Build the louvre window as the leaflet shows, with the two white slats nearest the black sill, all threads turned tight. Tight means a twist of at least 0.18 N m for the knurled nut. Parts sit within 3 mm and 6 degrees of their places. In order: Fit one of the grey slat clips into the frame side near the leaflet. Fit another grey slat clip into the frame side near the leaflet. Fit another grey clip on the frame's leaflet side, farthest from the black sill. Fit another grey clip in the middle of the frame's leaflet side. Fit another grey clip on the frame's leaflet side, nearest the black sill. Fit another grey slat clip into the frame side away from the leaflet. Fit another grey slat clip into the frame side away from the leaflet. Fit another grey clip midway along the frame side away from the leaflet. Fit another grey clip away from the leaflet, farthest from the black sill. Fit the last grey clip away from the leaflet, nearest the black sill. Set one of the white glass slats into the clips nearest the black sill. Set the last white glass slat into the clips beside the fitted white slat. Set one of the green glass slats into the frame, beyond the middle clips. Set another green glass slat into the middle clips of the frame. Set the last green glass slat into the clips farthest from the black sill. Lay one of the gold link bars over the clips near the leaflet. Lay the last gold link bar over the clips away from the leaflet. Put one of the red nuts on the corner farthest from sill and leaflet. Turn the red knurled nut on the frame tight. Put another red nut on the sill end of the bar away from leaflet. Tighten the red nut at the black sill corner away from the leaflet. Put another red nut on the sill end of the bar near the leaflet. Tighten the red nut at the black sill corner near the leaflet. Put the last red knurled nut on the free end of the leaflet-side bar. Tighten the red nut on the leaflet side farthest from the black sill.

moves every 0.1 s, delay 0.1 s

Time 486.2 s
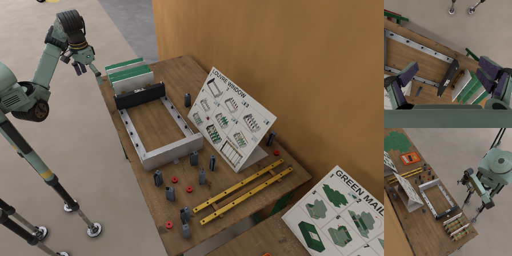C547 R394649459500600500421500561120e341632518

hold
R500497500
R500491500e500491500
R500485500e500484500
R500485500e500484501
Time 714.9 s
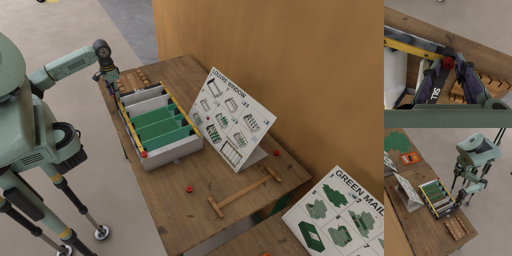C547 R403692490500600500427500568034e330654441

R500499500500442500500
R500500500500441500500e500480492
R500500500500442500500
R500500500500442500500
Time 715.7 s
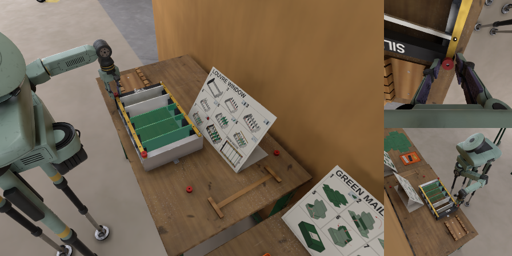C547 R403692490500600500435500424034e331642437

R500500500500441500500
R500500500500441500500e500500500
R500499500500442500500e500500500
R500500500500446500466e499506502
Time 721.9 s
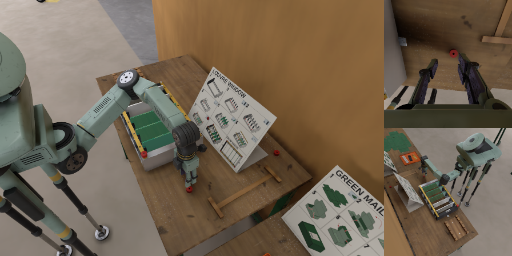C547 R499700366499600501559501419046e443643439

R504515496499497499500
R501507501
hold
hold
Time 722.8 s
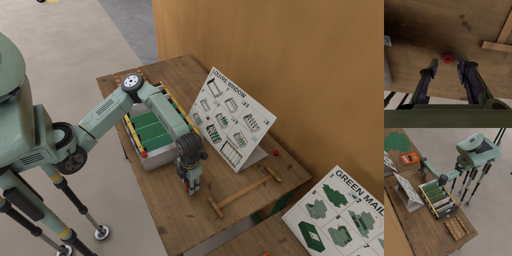C547 R501710365500600500562500422041e447647437

R499513500
hold
hold
hold
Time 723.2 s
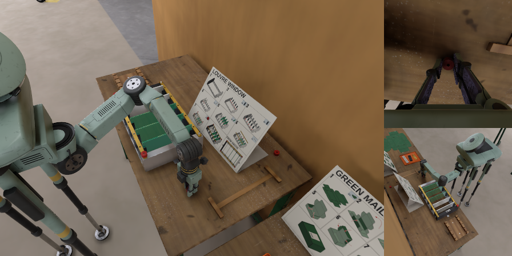C547 R501717365500600499562500422025e448650438

hold
hold
hold
R500498501
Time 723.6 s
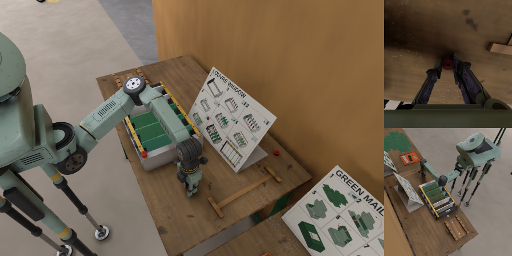C547 R501717365500600499562500422024e448650438

R500487502500499500500
R499476507500497500500
R494468523501489500500
R489467539501481500500
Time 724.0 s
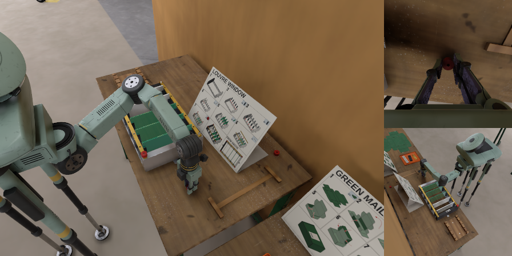C547 R501712366500600499564499423024e446647439

R487467548500477500500e464498525
R487468550500475501500e465505525
R487470551500475501500e462497520
R486469552500474501500e459487515
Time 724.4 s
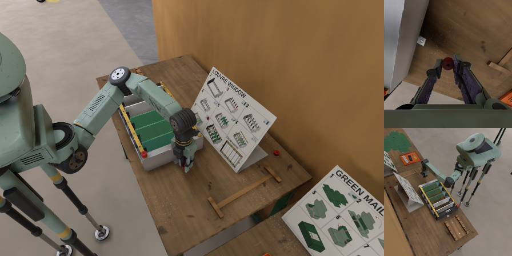C547 R496698384501600499584499446024e431644448

R486471552500474501500e460487512
R486473555501473501500e460488510
R485481556501473500500
R484487558501472500500
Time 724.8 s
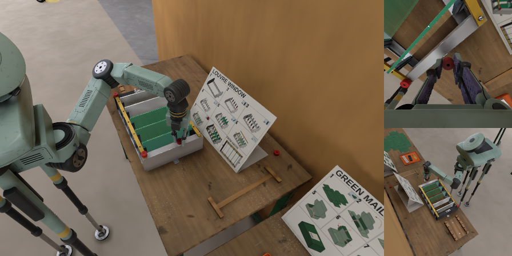C547 R490685407500600499598499482024e414639454

R484493560500471500500
R484497561500471501500
R484500559500471501500
R485500559501471500500
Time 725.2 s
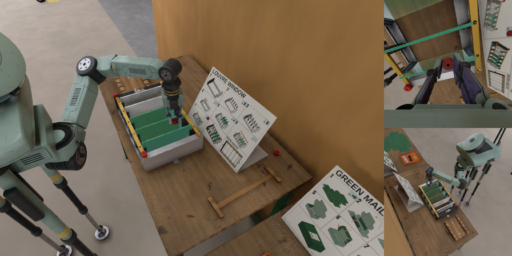C547 R483681432500600499597500524024e398637457

R484500560501471500500e478501501
R484500560501471500500e482502501
R484501561501470500500
R484500559501471500500
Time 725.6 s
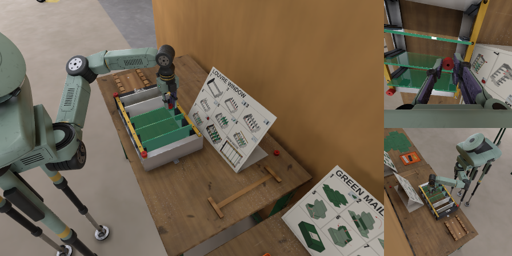C547 R477681457500600499578500562024e388638457

R484500560501471500500
R484500561501471500500
R484500560501471500500
R484500560501471501500
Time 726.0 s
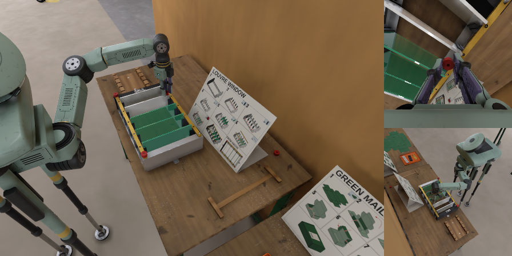C547 R470681483500600500546500589024e385638457

R485500560501471501500
R486502557501472500500
R487507551501475500500
R490511541501480500500
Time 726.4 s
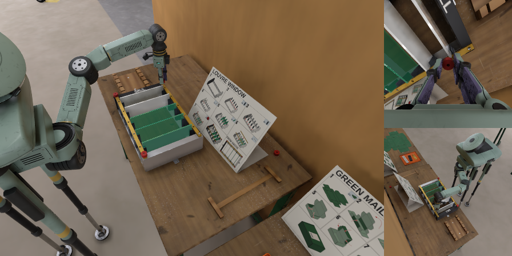C547 R464682508500600499504501600024e391639458

R495515525501488500500
R499516511501495500500
R500511503
hold
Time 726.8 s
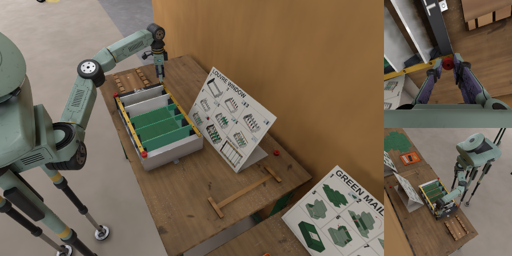C547 R461687520500600500484500599024e396644460

R501500499
hold
hold
hold
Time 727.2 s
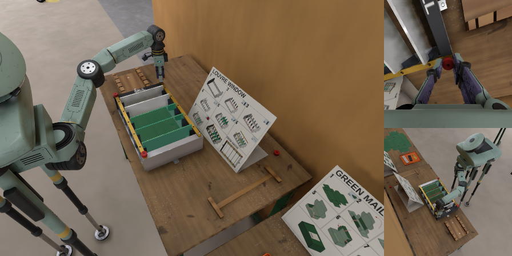C547 R461688520500600500484500599024e396644460

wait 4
R500502500
R499504499501499500500
R499505499
R499504500
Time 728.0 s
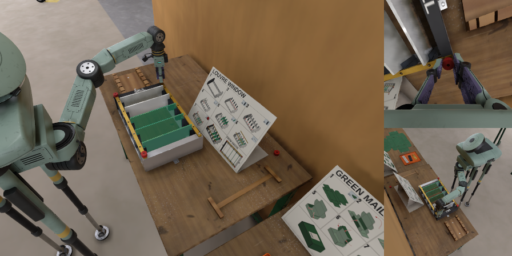C547 R460689520500600501483499599024e395644460

R500505500
R500505500
R500505500
R500504500
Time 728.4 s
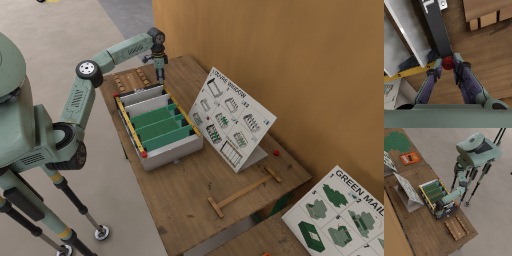C547 R460691520500600501483499599024e394645460

R500503500
hold
hold
R500502500500524500500
R500502500500548500500
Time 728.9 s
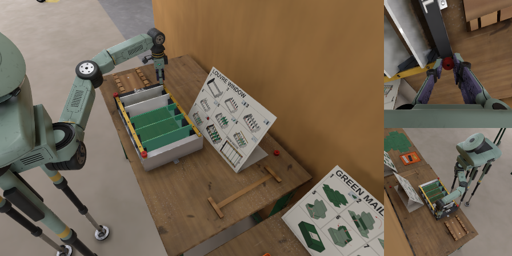C547 R460692520500600501486499599024e394645460

R500502500500558500500
R500502500500560500500
R500502500499560500500
R500502500500560500500
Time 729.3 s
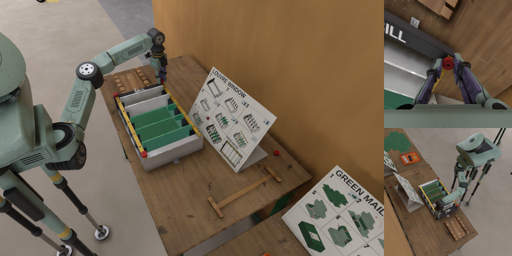C547 R460692520500600501563499577024e393647461

R500502499500560500500
R500502499500560500500
R500502499499561500500
R500502499499559500500
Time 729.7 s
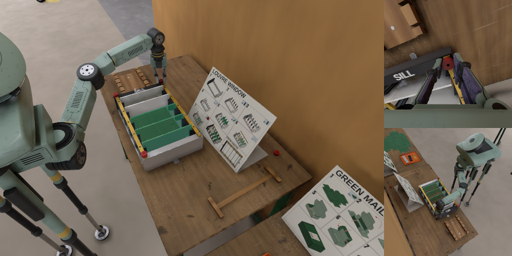C547 R460692520501600500600499502024e393649461

R500502499500559500500
R500502499500560500500
R499502499500560500500
R499502499500560501500
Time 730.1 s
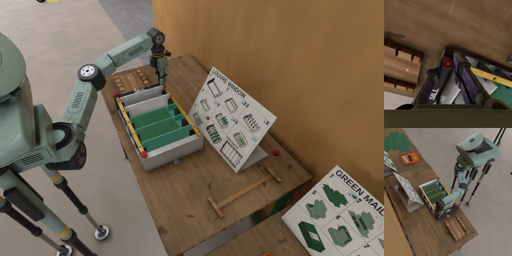C547 R461692520501600500568500427024e394650462

R499502499500560501500
R499502499499560501500
R499502499500559501500
R499502499500560501500
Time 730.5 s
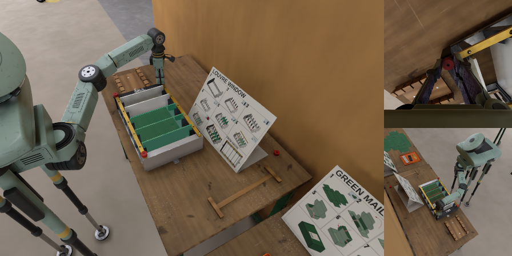C547 R461692520500600500488500401024e394651462

R499502499500559501500
R499501499500558500500
R499501500500558501500
R499501500500559501500
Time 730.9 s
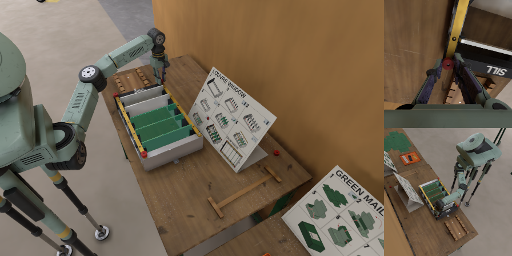C547 R461692520500600500418500443024e394652462

R499501500500559500500
R499501500500560500500
R499501500500560500500
R499501500500556500510
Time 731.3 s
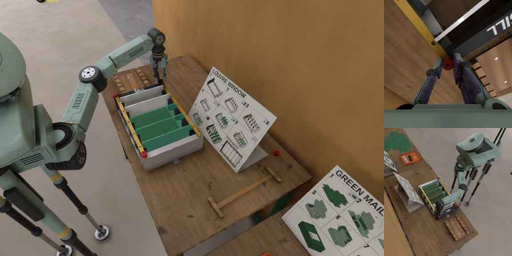C547 R461692520500600500403500526024e394653463

R499501500500534500500
R499501500500509500500
R500500500500477500500
R500500500500453500500
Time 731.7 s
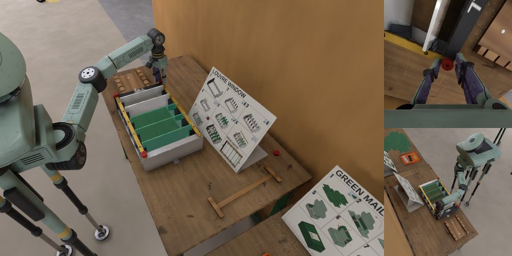C547 R460692520500600500418500557034e394654463

R500500500500442500500
R500500500500439500500
R500500500500439500500
R500500500500438500500
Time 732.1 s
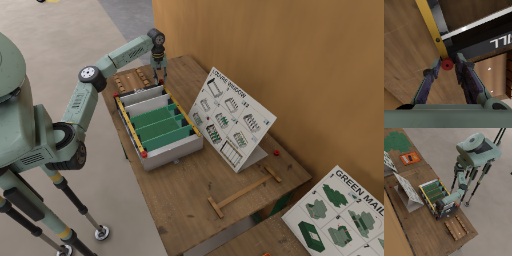C547 R460692520500600500403500477034e394653463

R500500500500440500500
R500500500500440500500
R500500500500440500500
R500500500500439500500e501501501
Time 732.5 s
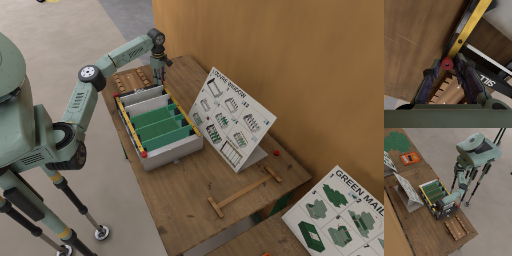C547 R460692520500600500456500410034e394652462

R500500500500439500500
R500500500500439500500
R500500500500439500500
R500500500500440500500
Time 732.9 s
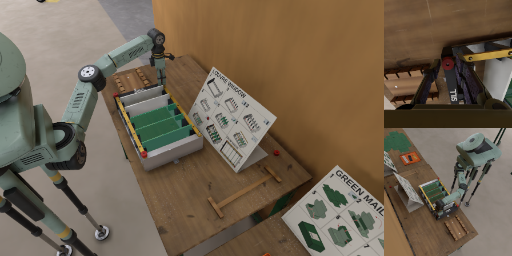C547 R460692520500600500542500409034e394651462

R500500500500440500500
R500500500500439500500
R500500500500438500500
R500500500500439500500
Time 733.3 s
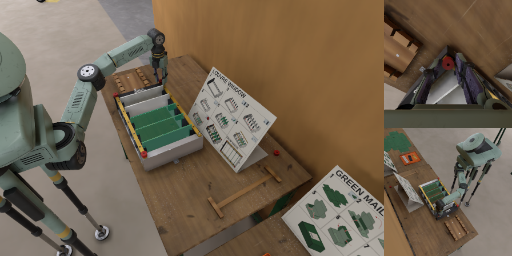C547 R460692520500600500597500474034e394650462

R500500500500439500500
R500500500500439500500
R500500500500438500500
R500499500500440500500
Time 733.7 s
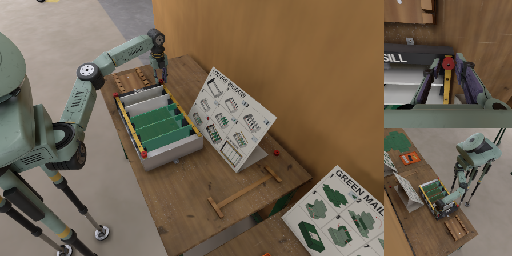C547 R460692520500600500581500559034e393648461

R500500500500439500500
R500500500500438500500
R500500500500440500500
R500500500500443500466
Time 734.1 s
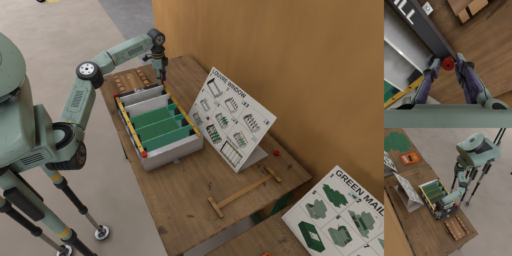C547 R460692520500600501506500600034e393646461

R500500500500464500500
hold
hold
hold
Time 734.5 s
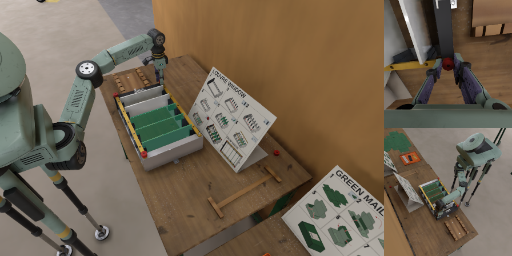C547 R460692520500600501464499593025e394645460

R500500500500525500500
R500500500500549500500
R500500500500559500500
R500500500500562500500
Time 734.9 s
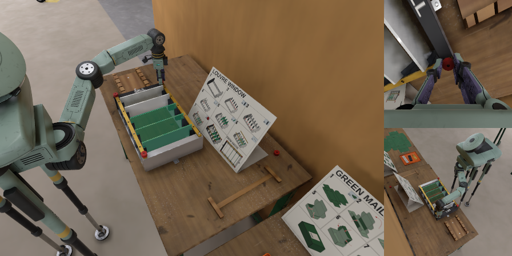C547 R460692520500600501508499600024e393646461

R500500500500560500500
R500499500500561500500
R500499499500560500500
R500499499500561500500
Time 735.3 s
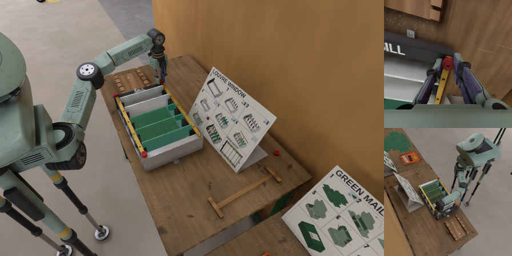C547 R460692520500600500582500557024e393648461

R500499499499561500500
R500499499499560500500
R500499499500561500500
R500499498500562500500
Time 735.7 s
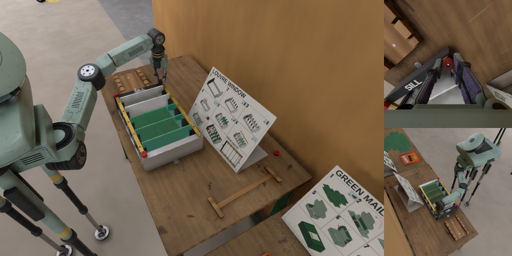C547 R460692520500600500596500473024e394649462

R499499498499561500500
R499499498499562500500
R499499498500561500500
R499499499500561500500
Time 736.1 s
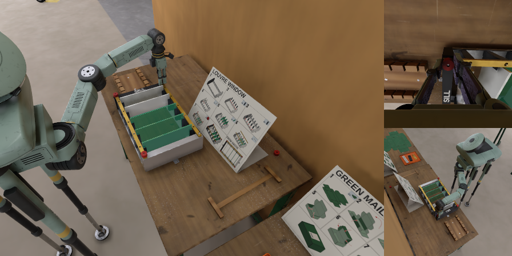C547 R461692520500600500539500408024e394651462

R499499499500561501500
R499499499500562501500
R498499499500560501500
R498499499500560501500
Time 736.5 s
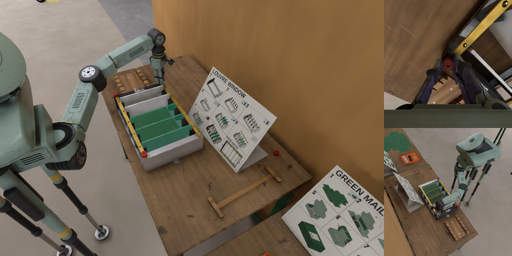C547 R461693520500600500452500412024e394652462

R498499500500560500500
R498499500500560500500
R499499500500561500500
R499499500500562500500
